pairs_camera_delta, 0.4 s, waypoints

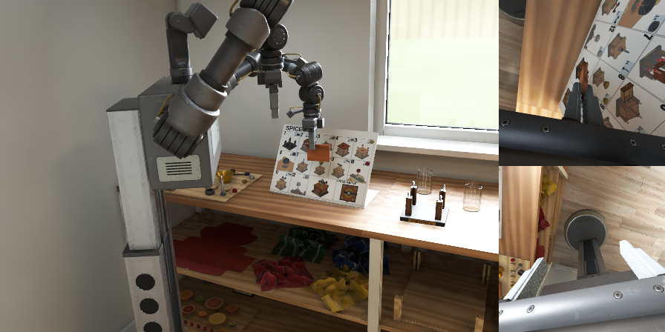R 74 -167 1353, 6 94 32, -1 33 -95, 110. L 249 -78 1807, 7 94 32, 39 -32 86, 5. Base. Camera 755, -6 -94 -33

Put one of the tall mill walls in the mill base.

R: position x=-1 y=+0 z=-2 rotation rx=+0.1 ry=+0.0 rz=+0.0 | L: position x=-1 y=+0 z=-1 rotation rx=+0.1 ry=+0.0 rz=-0.1 grip=-5 | base forward=+68 left=-7 turn_left=-13.0
